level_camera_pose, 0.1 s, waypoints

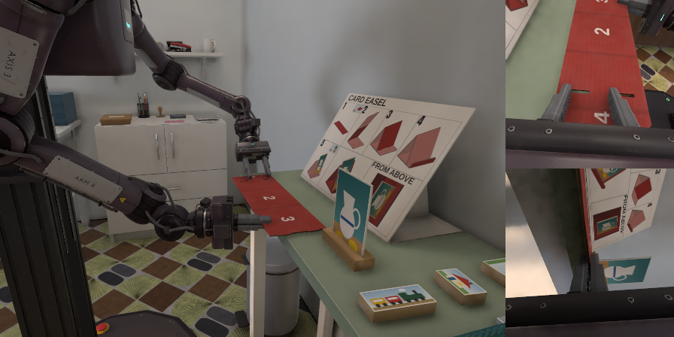R 32 324 619, 100 0 2, 0 -100 2, 2. L 23 310 914, 23 57 -79, -96 0 -27, 50. Base. Camera 328, 0 30 95, 100 -1 0
R508581405600500502500400502002 L506577478523557421404500473050 B500500500

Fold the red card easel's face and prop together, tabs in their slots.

R507564408599490503490407535000 L506578478522557421404500473050
